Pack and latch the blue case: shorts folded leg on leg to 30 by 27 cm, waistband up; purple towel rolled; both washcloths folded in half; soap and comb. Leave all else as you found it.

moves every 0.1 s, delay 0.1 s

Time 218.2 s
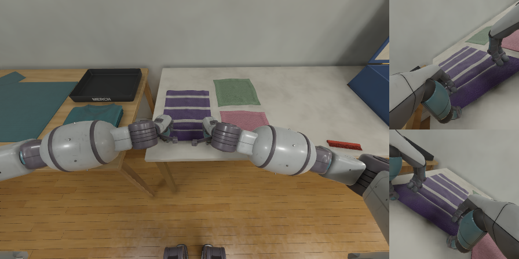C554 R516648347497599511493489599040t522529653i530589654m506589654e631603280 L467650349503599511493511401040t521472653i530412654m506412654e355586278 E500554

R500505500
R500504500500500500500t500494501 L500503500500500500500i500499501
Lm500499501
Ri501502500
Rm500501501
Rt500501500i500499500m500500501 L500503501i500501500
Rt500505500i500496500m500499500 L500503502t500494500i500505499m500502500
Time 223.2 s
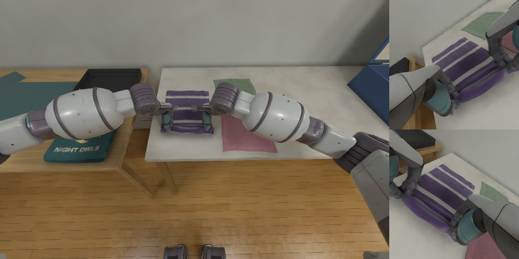C554 R516641357496597478493522597001t523551651i530572654m506572652e624596294 L467643357503598478493479403003t522454652i530430654m506431653e360578290 E500554

R500498505492500500500 L500497504491500500500
R500497505492500500500 L500497504491500500500
R499497504492500500500m500497499 L500497504492500500500
R500498504491500500500 L500498504492500500500
R500498505491500500500 L500499505492500500500
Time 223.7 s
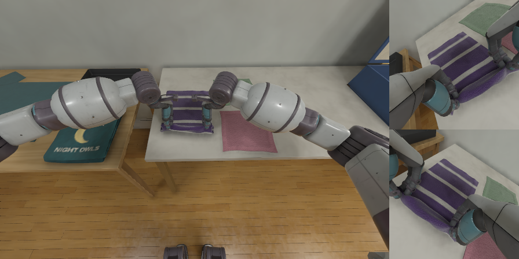C554 R516640358496593464493535593000t523551651i530572653m506571652e621594298 L467641358503593464493464407003t522454652i529430654m506431653e363577295 E500554

R500498505492500500500 L500499505491500500500
R500499505492500500500 L500499505491500500500
R500500504492500500500i499487496 L500499505492500500500
R500500505491500500500 L500499505492500500500e508496510
R500500505492500500500m500497499 L500499505492500500500
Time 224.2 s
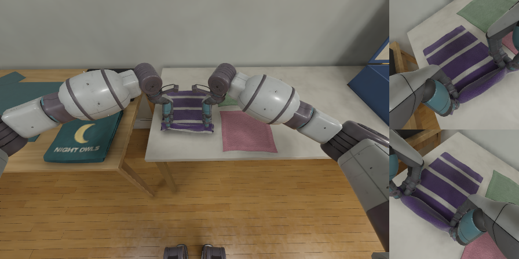C554 R516639360496587451493549587000t523550651i530572654m506571652e617593302 L467640360504587451493451413003t522454652i529431654m506432653e367577299 E500554

R500500506492500500500t501516494i500487495m500497499 L500500506491500500500
R500500507492500500500 L500501507491500500500
R500501508491500500500t501517494i500487495m500497499 L500501508492500500500
R500503509492499500500 L500503509492500500500
R500506510492500500500e488496510 L500505510492501500500
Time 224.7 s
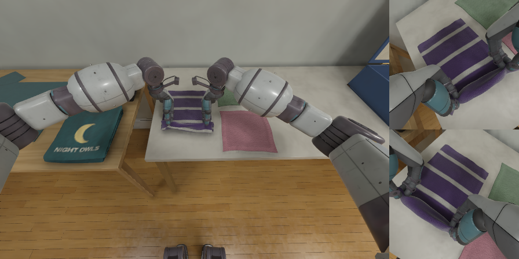C554 R516639363496579438493561579000t523550651i530571654m506570652e612593306 L467640363504579439493439421002t521454652i529431654m506432653e372576304 E500554

R500507511492500499500i499486495 L500506512491501500500
R500507513492500499500m500496499 L500507513492500500500
R500509513494500500500t501517493 L500510513493500500500
R500510513495500500500 L500511513496500500500
R501510511497500500500t502518493 L500510511497500501500
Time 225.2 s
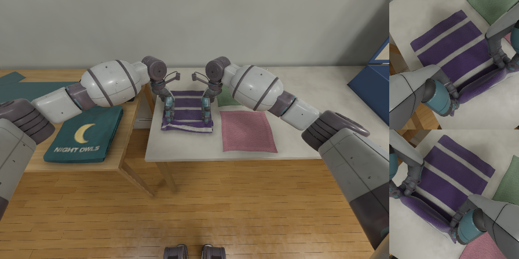C554 R516642369496570428493571570000t522550652i529571654m506569652e605592311 L467644369504570428493429430002t521454652i529431654m506432653e380578309 E500554

R500508508498500500500i500486495 L500508508498500501500
R500505504 L500504505
Lt503478492
R500500500i500485495 L499500500
hold
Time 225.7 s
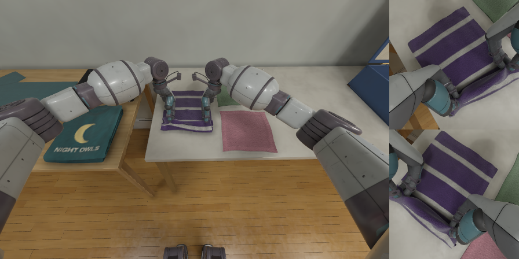C554 R516645372496568427493573568000t522550652i529571654m506569652e601592312 L467646372503568427493427432002t521454653i529431654m506432653e384579312 E500554

Li500515494
Rt502519493m500496499
Lm500504498
Rt501517494i500487495m500497499 Lt502480493i499513495m500504499
R500499500t500508497i500493497m501500500 L500499500t501489497i499506498m499500500
R500498500t499496500i500501499m500504501 L500498500t500501500i499498500m500495501
Rt499492501i500505500m500506501 Lt500504500i500495500m500493501
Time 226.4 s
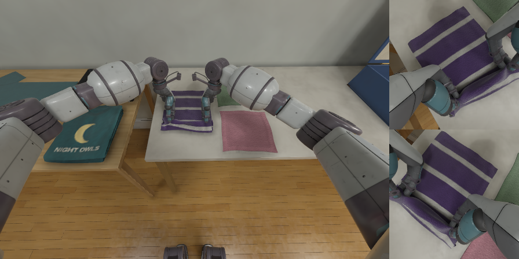C554 R516644372496568427493573568000t522549652i529571654m506569653e601592312 L467646372503568427493427432003t521455653i530431654m506432653e384579312 E500554

R500498500t499492501i500504500m500505501 L500498500i500496500m500494501
R500498500t499491501i501506501m500505501 Lt500505500i500494500m500495501
R500497500t500495501 L500498500t500504500i500496500
Rt500496500i500503500m500504500 L500498500t500504500i500497500m500497500
Lt500502500
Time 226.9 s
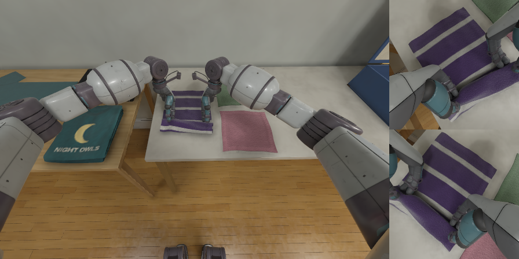C554 R516643372496568427493573568018t521538653i530577655m506577655e601592313 L467645372503568427493427432017t521461653i530423654m506423655e384578312 E500554

hold
hold
hold
R500499500
R500499501i500501500 Li500499500
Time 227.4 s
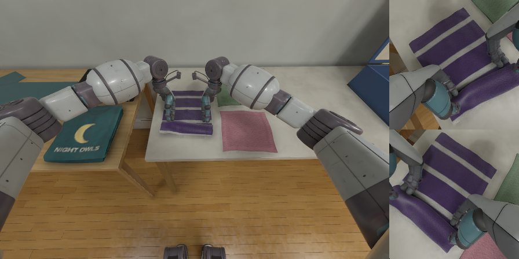C554 R516643372496568427493573568021t521537653i530578654m506579654e601592313 L467645372503568427493427432020t521462653i530422654m506422654e384578312 E500554

R503499503501500500500 L498500502501500500500
R506500505502500500500t500499500i500502500m500501500 L494500505502500500500t500501500i500499500m500499500
R510499508503500500500 L490499508503500500500i500499500
R512499510504500500500t500498500i500502500m500502500 L488498510504500500500t500502500i500498500m500498500
R512498511505500500500 L488498510505500500500m500498500e491493497
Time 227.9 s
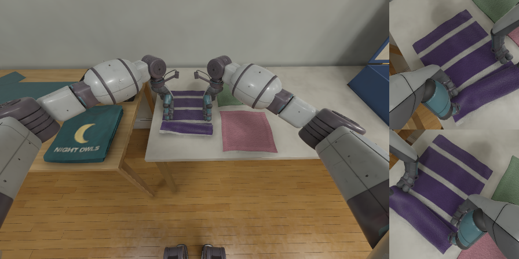C554 R519643374496570429493571570023t521536653i530580654m506580654e602591312 L464645374503570429493429430022t521463653i530421654m506421654e383578311 E500554

R509498508506500500500t500498500i500502500m500502500 L490497509506500500500t500502500m500498500
R505496505507500500500 L494496505507500500500i500499500m500498500
R502495502507500500500t501498500m500502500 L499494502507500499500t500502500i500498500
R500493501507500500500t501498500i500501500 L500494500507500500500m500498500
R500493500507500500500i500502500m500502500 L500492500507500500500t501502500i500498500
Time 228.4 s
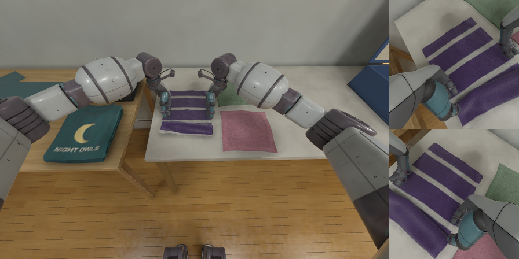C554 R522641377496577437493563577028t521534653i530582654m506582654e607590311 L461643377503578437493437422027t521465653i530418654m506418654e378575309 E500554

R500492500507500500500t500498500 L500492500507500500500t501502500i500498500m500498500
R500492500507500500500i500502500m500502500 L500492500506500500500
R500492500506500500500t500498500i500502500 L500492500506500500500t500502500i500498500m500498500
R500493499506500500500t500498500m500502500 L500493500507500500500
R500495499507500500500t500498500i500502500 L500495499507500500500t500502500i500498500m500498500
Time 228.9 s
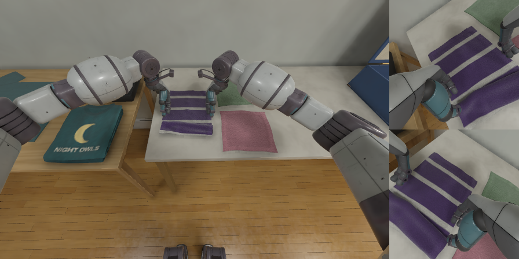C554 R522638378497584446493553584033t521531653i530585654m506585654e611589309 L461639378503584446493447416032t521468653i530416654m506416654e374574306 E500554

R500497499507500500500t500498500m500502500 L500497498507500500500t500502500
R500499499507500500500t500498500i500502500e509498495 L500499499507500500500t500502500i500498500m500498500
R499500498506500501500t500498500m500502500 L500500498506500500500t500502500
R499500497506500501500t500498500 L501500498506500500500t500502500i500498500m500498500
R499500496506500500500t500498500i500501500m500502500 L501500497507500500500
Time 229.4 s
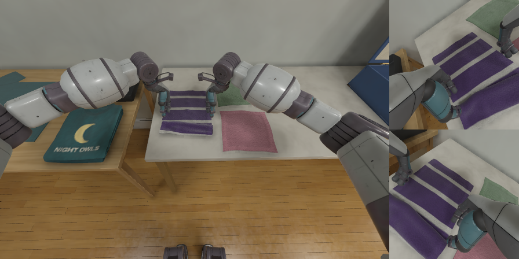C554 R522637378496590457493543590038t521529653i530587654m506588654e615588306 L461638378503590457493457410037t521470653i530413654m506413654e370574303 E500554

R499500496507500500500i500502500 L501500496507500500500t500502500i500498500m500498500
R498500495507500500500t500498500 L501500495507500499500
R498500495507500500500i500502500m500501500 L502500495506500500500t500502500i500498500m500498500
R498499495507500500500t500498500m500502500 L502500494506499500500t500502500
R498500494507500500500i500502500 L503499494507500500500t500502500i500498500m500498500
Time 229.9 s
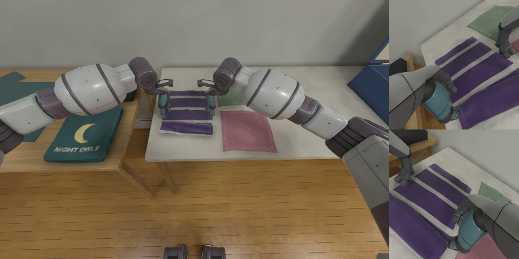C554 R521637376496595468493531595043t521527653i530590654m506589654e619590303 L462638376503595468493468406042t521473653i530411654m506410654e367574299 E500554

R498500493506500500500t501498500m500502500 L503500493507500500500t500502500e492499492
R497500492506500500500t501498500i500502500 L503500492507500500500t500502500i500498500m500498500
R497500492507500500500m500501500 L503500492507500500500
R497501492507500500500t500498500m500502500 L503501491506500500500t501502500i500498500m500498500
R496500492507500500500i500501500 L504500491506500500500
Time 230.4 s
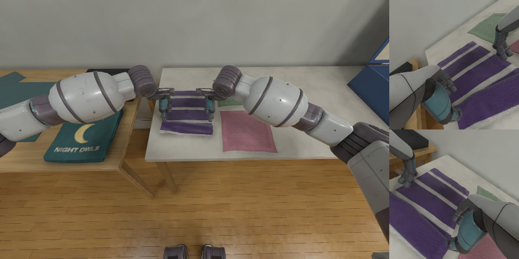C554 R520637373497598480493520598047t522524653i530592654m506592654e622591299 L464639373503598480493480402047t521475653i530408655m506408655e363575296 E500554

R496500491506500500500t500498500i500502500m500502500 L504500492507500500500t500503500i500498500m500498500
R496501490506500500500 L504501491507500500500
R496500490507500500500t500498500i500502500m500502500 L504501490507500500500i500498500m500498500
R496500489507500500500 L504501489506500500500t500502500
R496501489506500500500t500498500i500501500e505502495 L504501490506500500500
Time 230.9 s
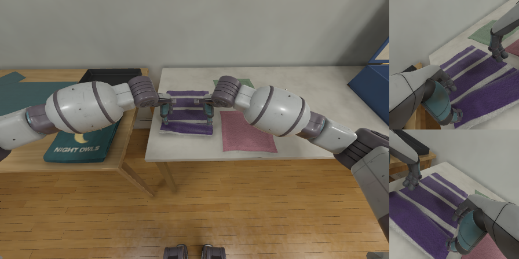C554 R517637369496600492493508599052t521522653i530595654m506595654e624594295 L466639369503600492493492401052t521478653i530405655m506405655e361577292 E500554

R497501491505500500500i500501500m500501500 L504501490505500500500i500499500m500499500
R497500493504500500500i500501500 L503500493504500500500t500501500
R497500495503500500500 L502499495503500500500
R498500497 L501500497502500500500e498498498
hold
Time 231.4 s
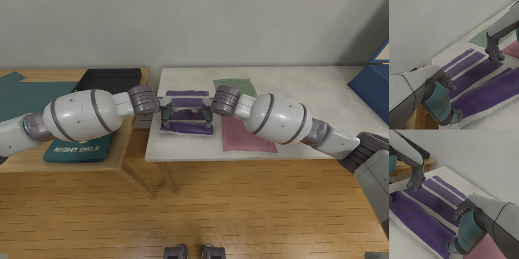C554 R516637365496600499493500600055t521521653i530596654m506596655e626595293 L467638365503600499493499400055t521479653i530404655m505404655e359579289 E500554

R500500500
R500501500500500500500
hold
R500500499 L500500499
R500501495501500500500 L500501497501500500500
R500502491502500500500t500501500 L500502495502500500500t500499500i500501500m500501500
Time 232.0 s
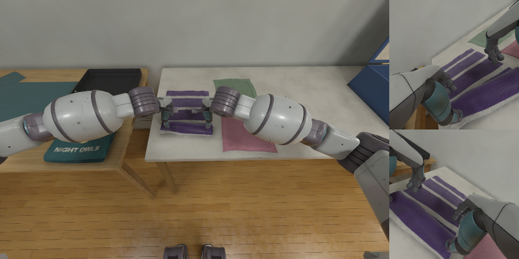C554 R516637365496600500493500600055t521521653i530596654m506596655e626595293 L467639365503600500493500400055t521480653i530404655m505404655e359578289 E500554

R499504488503500500500t500505500i500497500m500498500 L499503492503500500500t501495500i500503500m500502500
R499505486504500500500t500502500m500497500 L499504491504500500500t500498500m500503500
R500506485504500500500t500503500m500498500 L499507489504500500500t500495500i500503500
R500507485504500500500t501509499i500494499m500496499 L500508490504500500500t500501500i500501500
R500508487504500500500t500501500i500498500m500498500 L500509491504500500500t500499500i500502500m500501500
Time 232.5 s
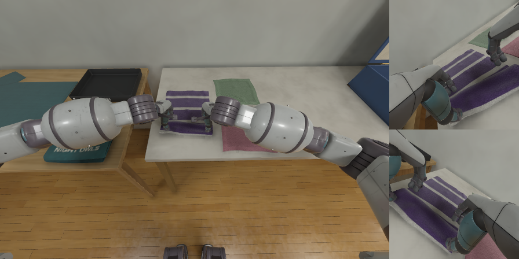C554 R516639359496600505493495600049t521523653i530593654m506594654e628597289 L467641361503600505493505400049t521476653i530407655m506407655e357580286 E500554

R499509489504500500500t500503500i500497500m500498500 L500509493505500500500t500493499i500506499m500503499
R499510492505500500500t499497501i500501501 L499509495505500500500t500498500i500502500m500503500
R499511494504500500500 L500510496504500500500t500498500i500502500m500502500
R500511497t500505500i500497500m500498500e502503496 L500511498t500494500i500504500m500503500
R500511499501500500500t500501500i500499500m500501500e501501498 L500512499501500500500t500501500i499500500m501500500
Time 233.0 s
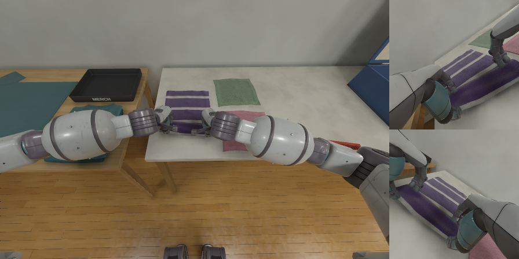C554 R515644355496599513493487599045t521526653i530591655m506591654e629601284 L467645358503599513493513401042t521473653i530411654m506410654e356584282 E500554

R501511501m500499500 L500512501i500499500m501500500
R500511500 L500511501m500499500
R500509500 L500509500e500501500
R500506500t500499500m500499500 L500506500
R500504500 Li500499500
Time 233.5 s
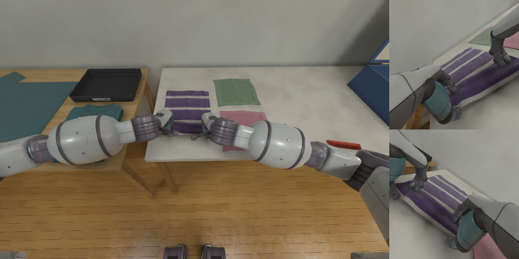C554 R515649355496599514493486599042t521527653i530589655m506590654e629603283 L467650358503599514493514401042t521473653i530411654m506411654e357586281 E500554

L500503500t500500501
Lm500500501
Li500499501
Rm500498501
Rt500501501i500498500 Lt500499500m500501500
Rt500501500m500499500 Lt500497500i500502500
Rt500507499i500495499m500498499 L500503501t501492499i500505499m500503499
R500504501t500501500i500499500 Lt501487498i500508498m500505499
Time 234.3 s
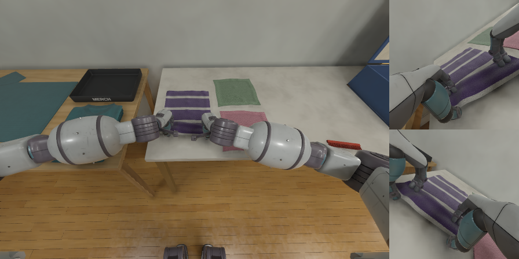C554 R515649355496599514493486599041t521527654i530589655m506590655e629603283 L467651358503599514493514401041t521472653i530411655m506411655e357586281 E500554

Rt500501500i500498500m500498500 Lt501488497i500508498m500505499
Ri500501500m500501500 L500502501t501489497i500508498m500505499
R500503501t500504499i500497499m500499500 L500502501t500492498i500507499m500505499
R500503502t501511498i500493499m500497500 L500502502t500491498i500508498m500505499
R501503503t501514497i500491498m500496499 L500502502t500491498i500508498m500505499
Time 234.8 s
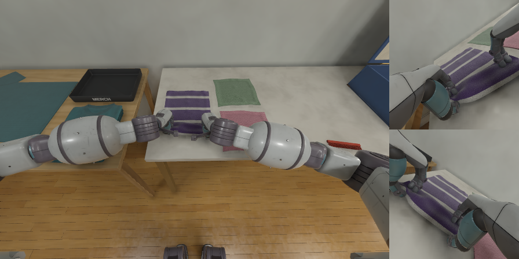C554 R515649355496599514493486599036t521531653i530587654m506589654e629603283 L467651359503599514493514401019t523457650i530420653m506416653e357586281 E500554

Rt502517496i500488498m500495499 L500502502t501490497i500509498m500506499
R500503501t501516495i500487497m500493499 L499502502i500508498m500506499
R500503502 Lt501491497i499508498m500506499
Rt500508498i500491498m500494500 L500502502i499509498
R500503502t500508498 L500502502t501490497m500505499
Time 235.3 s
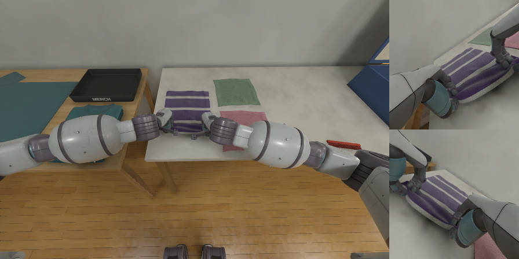C554 R515649356496599514493486599009t524549649i530576653m506582653e629603283 L467651360503599514493514401008t522452649i530425652m506421653e357586281 E500554

R500503502i499491497m500495499 L499502503i500509498m500505499
R500503502t500510497i499490497m500494499 L499502503t501489496i500509497m500505499
R500503502 L499503503t501488496m500505499
R500503503 L500503503i500509497m500505499
R501503503t500511496i500490497m501496499 L500503503
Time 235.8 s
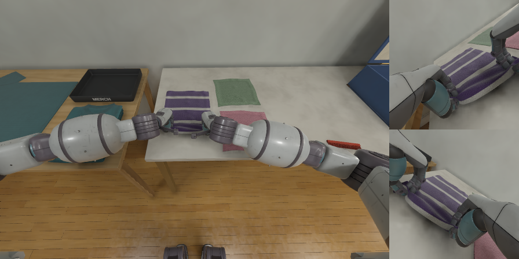C554 R515649357496599514493486599006t524550650i529574653m506577653e628603284 L467651361503599514493514401006t522452650i529427652m506424653e357586282 E500554

R501503503i500489497m501496499 L499503504t501487496
R501504503t500512496 L499503504i500510497m500505498
R500504503 L499503504
R500504503t500513496m500497500 L500503504t501487496
R500504504i500489497 Lm501505499
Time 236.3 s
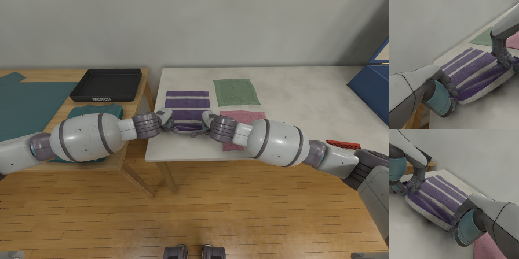C554 R515649358496599514493486599004t524549650i529574653m506575652e628603284 L467651362503599514493514401004t523451650i530428653m505425653e358586282 E500554

Ri500488496m500497499 L500503504t501486495i500510497
Rt500514495m500497499 Li500511497m501506499
R501504502i500487496m500496499 Lt501485495
Li499511496m500506498
Li499512496m500506498
Lt501484494
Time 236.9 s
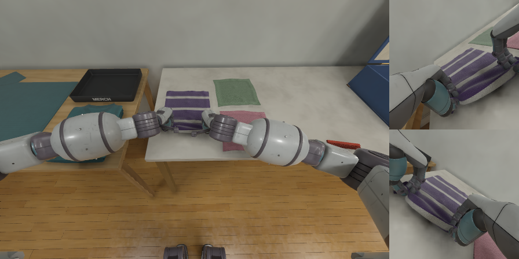C554 R515649359496599514493486599003t524549651i530573654m506573652e628603285 L467650363503599514493514401004t523452651i530428654m506427653e358586283 E500554

Rt499515494
Lt501483494m500506498
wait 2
R500503502498500500500 L499503502498500500500
R500502503497500500500 L499501503497500500500i500513495m500507497
R500499505495500499500 L500499504495500500500
R500497506494500499500i499487495 L500497505494500500500
R501495506493500500500m500497499 L500495506493500500500
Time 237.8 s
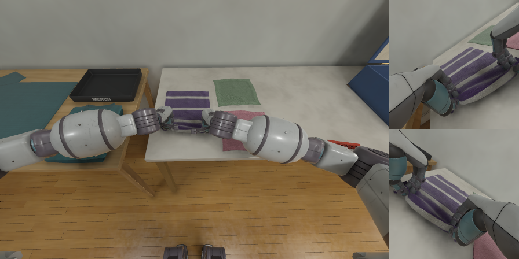C554 R515648359497599510493490599003t524549651i530573654m506572652e628602286 L467650363503599510493510401003t523451651i530429654m506428654e358585284 E500554

R501494506493500500500t500516494m500497499 L499494506492500500500t501483494
R501493506492500500500e497490512 L500493505492500500500e503489511
R500493506492500500500 L500493504492500500500t501483494
R500493506492500500500 L500492505492500500500
R500494505492500500500 L500493505492500500500t501482493
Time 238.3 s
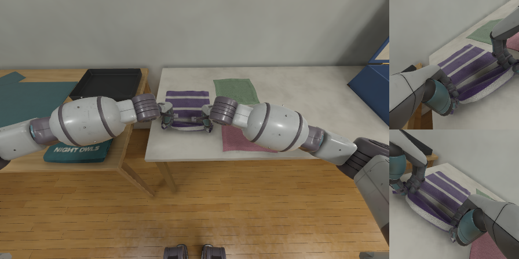C554 R515645361496600497493503600002t524549651i529573654m506571652e626598290 L467646365503600496493497400002t523451652i530429654m505428653e360581288 E500554

R500494505492500500500 L500494505492500500500
R500494506492500500500t500516494 L500495505492500500500
R500495506492500500500 L500495505493500500500
R500496505492500500500 L499496505493500500500
R500497505493500500500i500486495m500497499 L500497505492500500500
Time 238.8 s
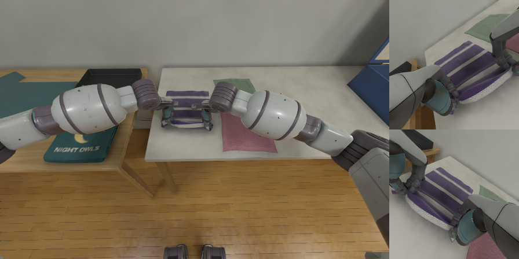C554 R515642363496598483493517598002t524549651i529573654m506571652e623595295 L467644366503599483493484402002t523451652i530429654m505429653e362578293 E500554

R500497505493500500500 L500496505492500500500
R500497505492500500500 L500497505492500500500i499513495
R500497505492500500500 L499497504492500500500
R500497505492500500500t500517494 L500497505492500500500e506494510
R500498505492500500500e493494509 L500497505493500500500e507494510
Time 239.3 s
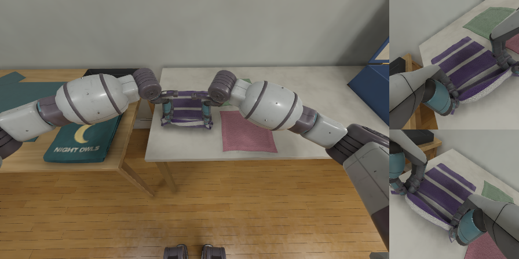C554 R515640365496595470493530595002t524549651i529572654m506571652e620593299 L467642368503595470493470405002t523451652i530429654m505429653e365576297 E500554

R500498505492500500500 L500498505493500500500
R500497505493500500500 L500498504492500500500
R500498505493500500500 L500498504492500500500
R500498505492500500500 L500498505492500500500
R500499505492500500500 L500499505492500500500
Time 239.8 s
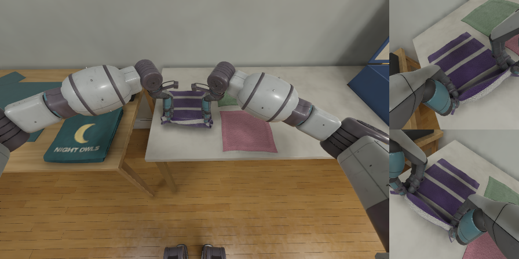C554 R515639367496590458493542590002t524549652i529573654m506571652e616592304 L467640370504590457493458410002t523451652i530429654m505429653e369575301 E500554

R500499505492500500500 L499499505492500500500
R500499506493500499500 L500499505493500500500
R500499506493500499500i500486495 L500499505493500500500
R500501507492500500500 L500500506492500500500
R501501507492500500500t500518493 L500501507492500500500
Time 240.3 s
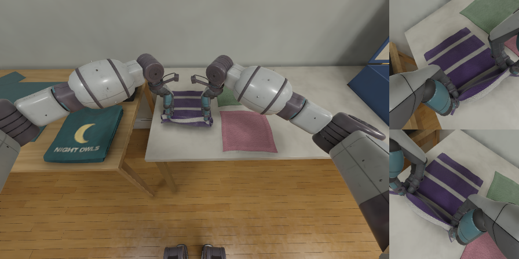C554 R515638370497584446493554584002t523549652i529572654m506571652e611590308 L467640372504584446493446416002t523451652i530429654m506429653e374574306 E500554

R500502509492500500500m500497499 L501502508492500500500
R500503510493500500500 L500503509493500501500
R500504512493500500500 L500503510493500500500
R500505513493500500500 L499505511492500500500
R500506514493500500500 L500507512492500500500e517499512
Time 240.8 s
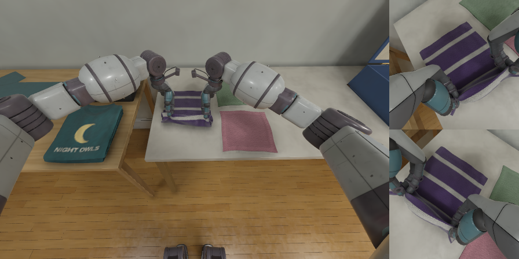C554 R515639374496576435493565576002t523549652i529572654m506570652e605590312 L467640376504576435493435424002t523451652i530429654m506430653e380575311 E500554

R500508514493500500500 L500508513493500500500
R500509514495500500500 L500509513495501500500
R500510513496500500500 L500509512497500500500
R500509511 L500509510498500501500
R500508508499500499500 L499507507
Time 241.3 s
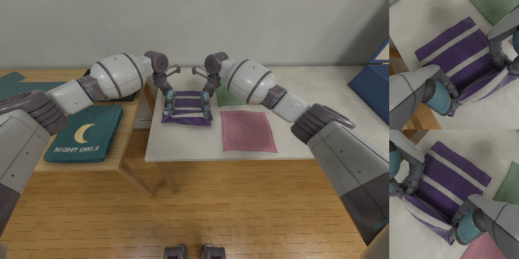C554 R515643381496568427493572569002t523549652i529572654m506570652e596590316 L467644382504569427493428431002t523451652i530429654m506430652e389576316 E500554

L500504504
R500502502 L500502501500500500500
R500500500500500500500e501497501
L500500500
hold
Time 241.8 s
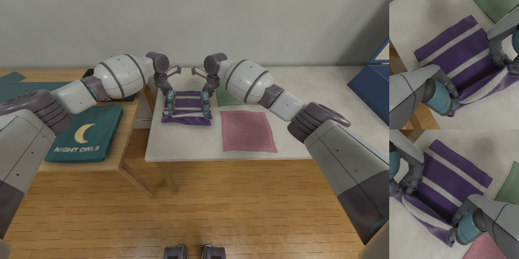C554 R515644382497568427493573568002t523549652i529572654m506570652e594589317 L467646383503568427493427432002t523451652i530429654m506430652e391576317 E500554

hold
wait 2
R500499500 L500499500t501482493
Rt500511496i500491497m500500501 Lt500489496i500508497m501502500
R500498501t499499500i501499500m500504502 L500498500t499501500i500500499m500497501
R500498500t498493501i501503501m500505502 L499498500t499506501i500497501m500496502
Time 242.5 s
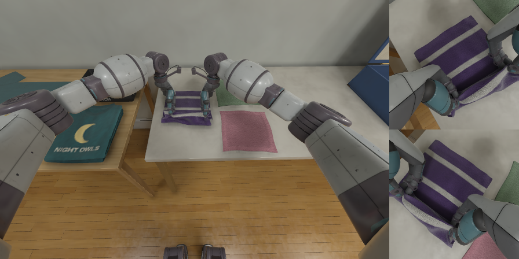C554 R515644382497568427493573568002t523548652i529572654m506570652e594589318 L467646383503568427493427432002t523452652i530429654m506429653e391576317 E500554

R500498500t498489501i501507501m500508502 L499498500t498511501i500493501m500492501
R500498500t498493501i500503500m500503501 L500498500t499508501i500495501m500496501
R500498500t499493501i500504500m500504501 L501498500t499508500i500494500m500495500
R500498500t500496500i500503500m500503500 L501498500t500503500
L500499500i500498500
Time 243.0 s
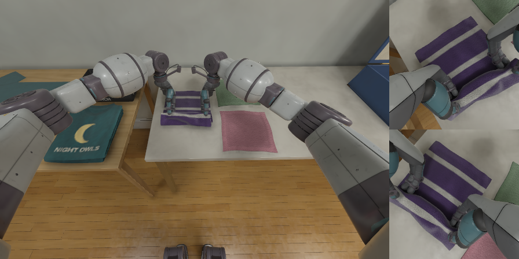C554 R515643382497568427493573568020t521537654i530578655m506578655e594588318 L467645383503568427493427432021t521463653i530421654m506422654e391576317 E500554

Rt500499500
hold
hold
hold
R503500503501500500500 L497500503
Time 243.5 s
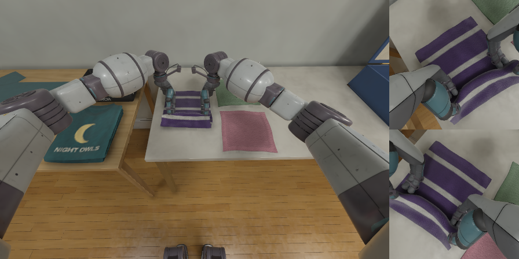C554 R515643382497568427493573568024t521535653i530580655m506580655e594588318 L467644383503568427493427432023t521464653i530420654m506420654e391576317 E500554

R507499506502500500500t500499500i500501500m500501500 L493500505502500500500t500501500i500499500m500498500
R511499509503500500500 L489499509504500500500
R512499510504500500500 L488498510505500500500t500502500i500498500
R511498510505500500500t500498500i500502500m500502500 L489498510505500500500i500498500m500499500
R509497508506500500500t500499500i500501500m500501500 L492498508506500500500t500502500i500498500m500498500
